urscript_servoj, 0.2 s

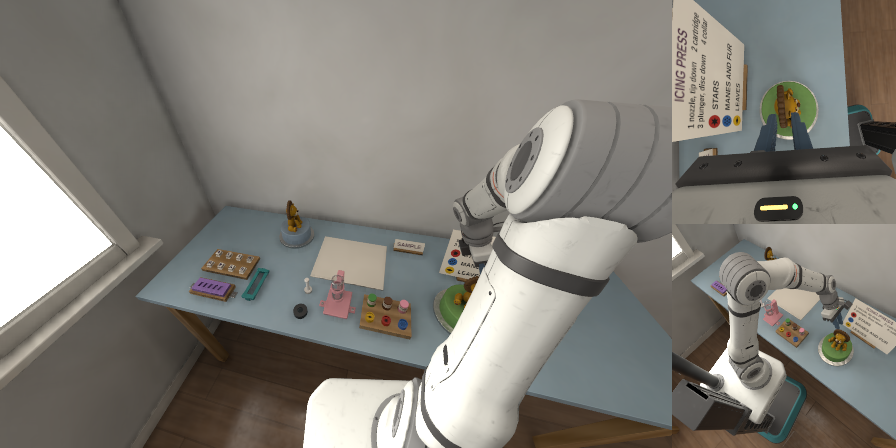R joints 23 13 122 -38 45 -76, 427 -262 253, -7 -44 -89, -99 16 0, 19. Torso joints 538. Base. Camera 9 152 778, 75 2 -66, 3 -100 0
servoj([0.4028, 0.2307, 2.1289, -0.6654, 0.7815, -1.3315])
rq_move(210)
set_torso([0.538])
set_base([0.000, 0.000, 0.0000])

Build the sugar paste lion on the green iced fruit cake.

servoj([0.3838, 0.1369, 2.1641, -0.6270, 0.8384, -1.3666])
set_base([0.000, 0.000, 0.0002])
